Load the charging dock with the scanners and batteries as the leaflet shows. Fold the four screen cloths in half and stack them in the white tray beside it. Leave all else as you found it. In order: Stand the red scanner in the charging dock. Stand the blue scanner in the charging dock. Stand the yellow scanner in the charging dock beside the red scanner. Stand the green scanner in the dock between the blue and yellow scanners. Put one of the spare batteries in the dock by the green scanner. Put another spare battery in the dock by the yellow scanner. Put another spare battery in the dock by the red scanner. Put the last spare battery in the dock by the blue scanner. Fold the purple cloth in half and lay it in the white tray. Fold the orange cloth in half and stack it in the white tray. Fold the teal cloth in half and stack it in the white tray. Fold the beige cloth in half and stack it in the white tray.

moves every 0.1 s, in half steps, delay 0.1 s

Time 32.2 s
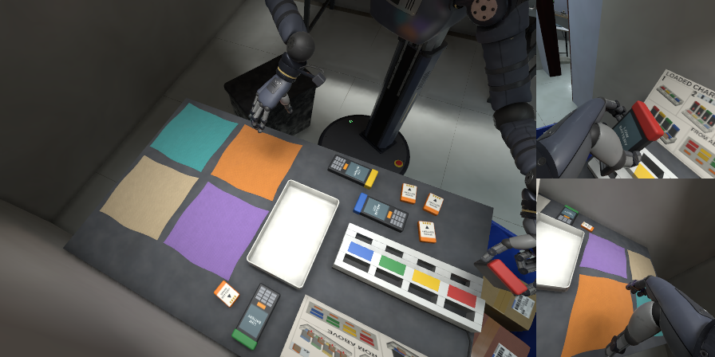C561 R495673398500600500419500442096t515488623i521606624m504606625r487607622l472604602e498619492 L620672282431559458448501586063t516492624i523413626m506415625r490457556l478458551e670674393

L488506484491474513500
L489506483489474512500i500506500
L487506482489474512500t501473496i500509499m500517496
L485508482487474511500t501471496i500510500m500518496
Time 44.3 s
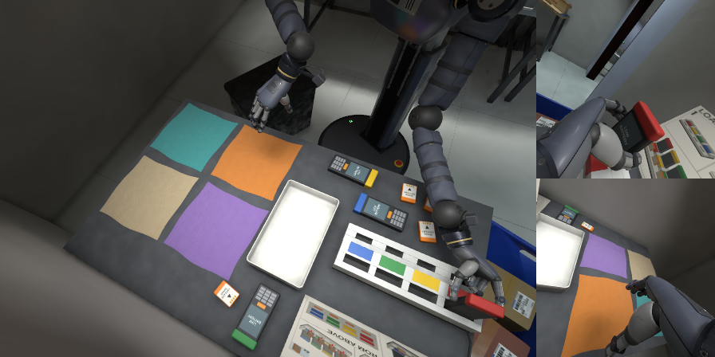C561 R495673398500600500419500442096t515488623i521606624m504606625r487607622l472604602e498619492 L612694269456520412411501545070t515495624i524411626m506411625r490457556l478458551e612682401

Lm500495500r500501504l501503503
L500500500t501503500i500498499r500502507l500502505
hold
Lr500500504l500500502
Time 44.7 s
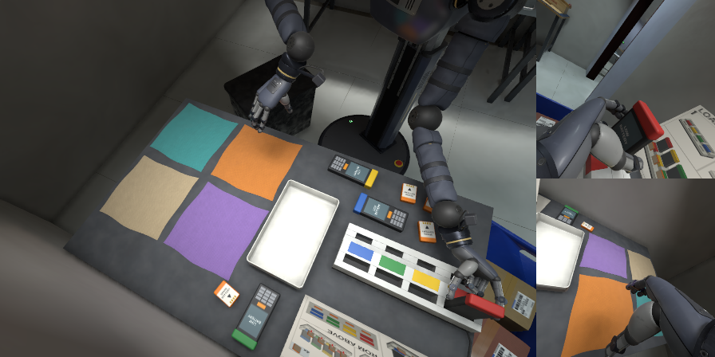C561 R495673398500600500419500442096t515488623i521606624m504606625r487607622l472604602e498619492 L612694269456520412411501545081t515501624i524406626m506406625r490459562l478461555e612682401

Lr500500502l501500502
Li500499500r500500502
hold
Lr500500502l500500502
Lr500500501
hold
L507496513t500502500i500498500m500498500
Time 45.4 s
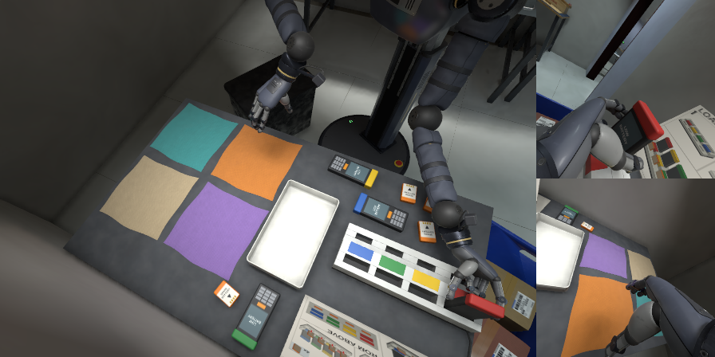C561 R495673398500600500419500442096t515488623i521606624m504606625r487607622l472604602e498619492 L612694269456520412411501545081t515501624i524406625m506406625r490460566l479461559e612682401

L518490535
L529484552502502496500
L531476560506506494500
L525470559512512491500
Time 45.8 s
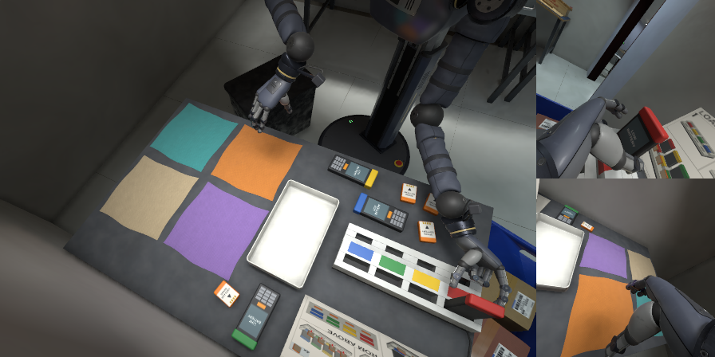C561 R495673398500600500419500442096t515488623i521606624m504606625r487607622l472604602e498619492 L617692277456521413411502545084t515503624i524404625m506404625r490460566l479461559e617687408

L512470554518520487500
L497472548522524485500e624506511
L484474546522526485500e607494499
L478474545522524485500e587486491
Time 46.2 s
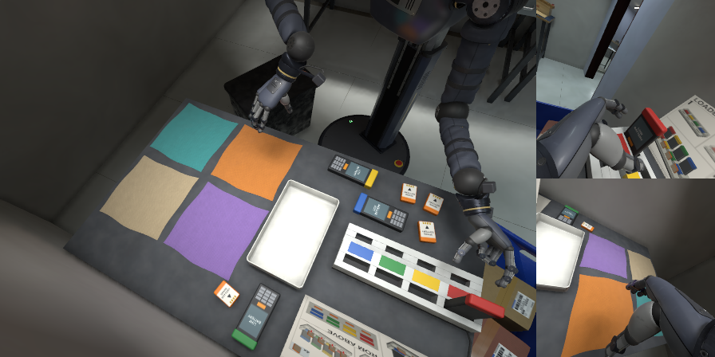C561 R495673398500600500419500442096t515488623i521606624m504606625r487607622l472604602e498619492 L618686288448537423418503557085t515503624i524404625m506404625r490460566l479461559e641691414

L474474543521524482500
L473478542521524482500
L472482539523524483500
L471486537521524482500
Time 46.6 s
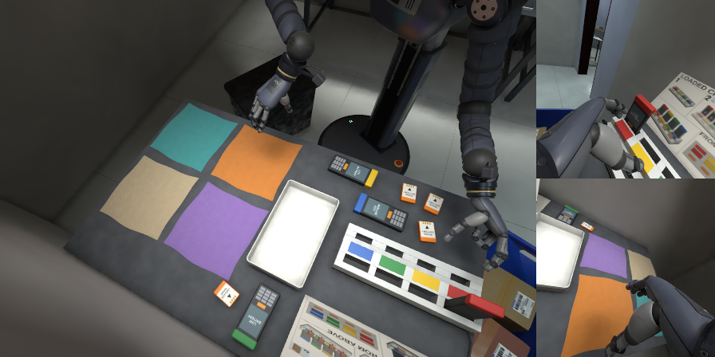C561 R495673398500600500419500442096t515488623i521606624m504606625r487607622l472604602e498619492 L613683297442553438428503569085t515503624i524404625m506404625r490460566l479461559e656688412

L472490535518524480500
L475494534514524478500e537478474
L475498537512524477500e536476476
L474498536510524478500
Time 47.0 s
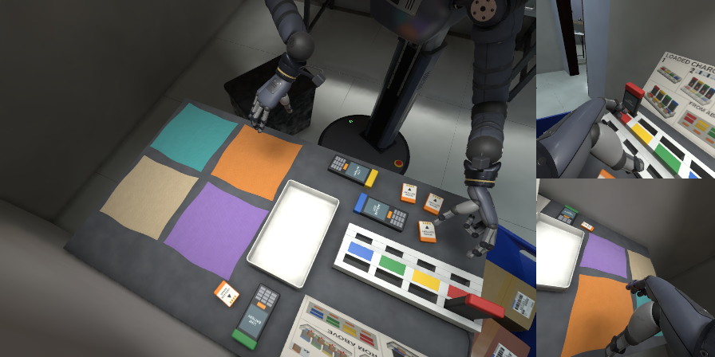C561 R495673398500600500419500442096t515488623i521606624m504606625r487607622l472604602e498619492 L606681307442570458443503582085t515503624i524404625m506404625r490460566l479461559e664684407

L472500535510526478500
L468500533509526475500
L468502533509526475500
L468504533511524476500
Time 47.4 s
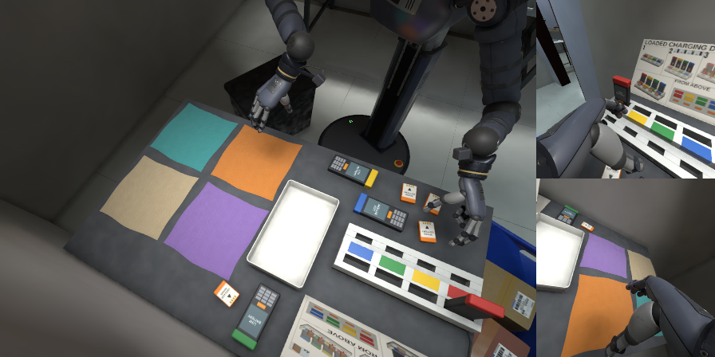C561 R495673398500600500419500442096t515488623i521606624m504606625r487607622l472604602e498619492 L600682315450582473460505592085t515503624i524404625m506404625r490460566l479461559e668680402

L468504533511524476500
L468504530508524477500e502476462
L466506529508526477500
L468508530509526475500
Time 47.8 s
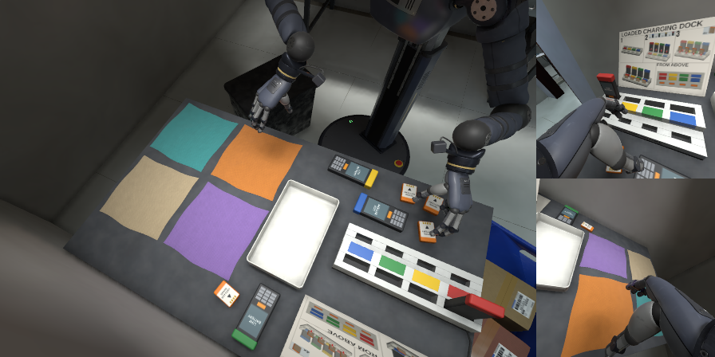C561 R495673398500600500419500442096t515488623i521606624m504606625r487607622l472604602e498619492 L594684322461591487478505597085t515503624i524404625m506404625r490460566l479461559e669675395

L467508527511524476500
L468510526508524477500
L470510525503526477500
L470514525499526477500
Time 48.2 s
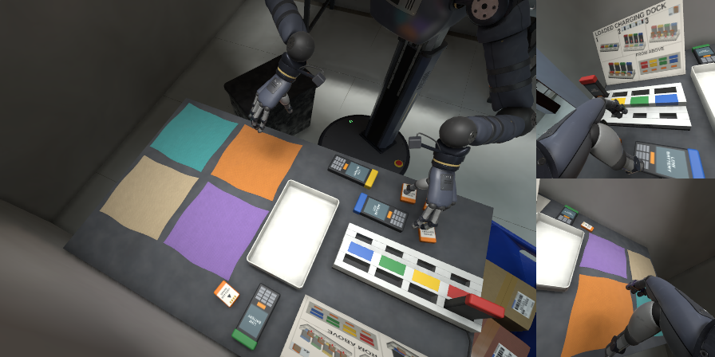C561 R495673398500600500419500442096t515488623i521606624m504606625r487607622l472604602e498619492 L587686329477597498497501600085t515503624i524404625m506404625r490460566l479461559e666671387

L470516525496526477500
L470520525496526477500
L471524523496528477500
L470528522494528478500
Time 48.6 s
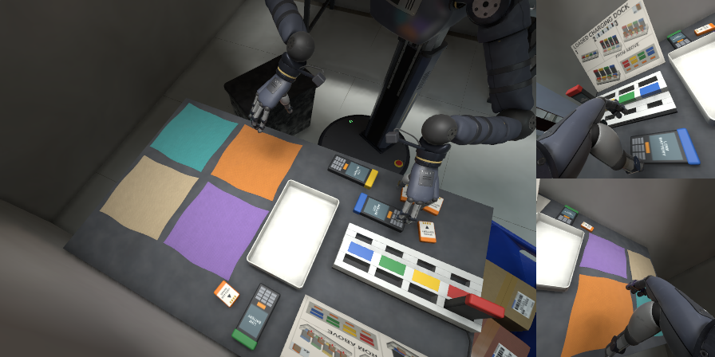C561 R495673398500600500419500442096t515488623i521606624m504606625r487607622l472604602e498619492 L582690334494600499516502599085t515503624i524404625m506404625r490460566l479461559e663668383

L470532522494526478500
L472534521495526479500
L472534521496526477500
L475530516495524479500
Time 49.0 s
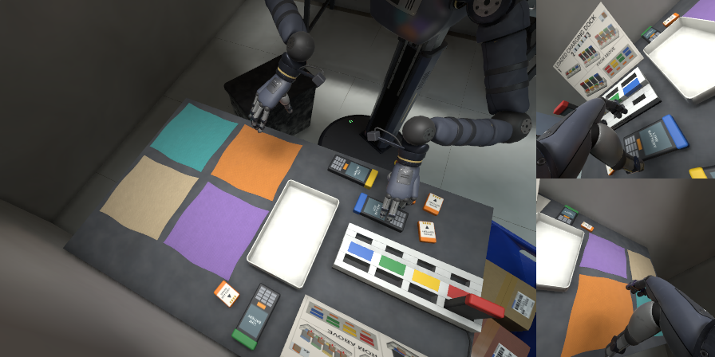C561 R495673398500600500419500442096t515488623i521606624m504606625r487607622l472604602e498619492 L576697338510599494536502593085t515503624i524404625m506404625r490460566l479461559e658668380

L482524513496518486500
L489516508498510492500
hold
L499500502500502500500
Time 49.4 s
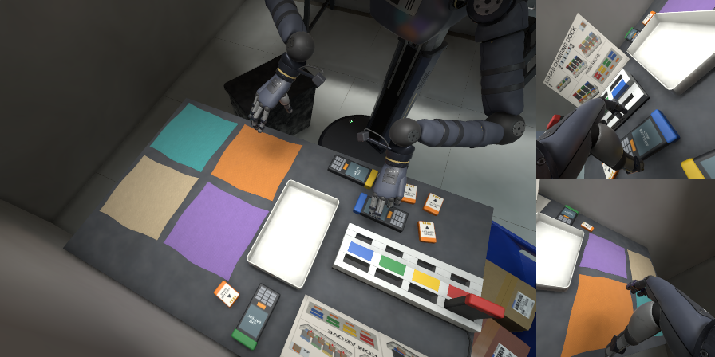C561 R495673398500600500419500442096t515488623i521606624m504606625r487607622l472604602e498619492 L573701341519598490546500589085t515503624i524404625m506404625r490460566l479461559e654669380

hold
hold
L500512500
L499528502
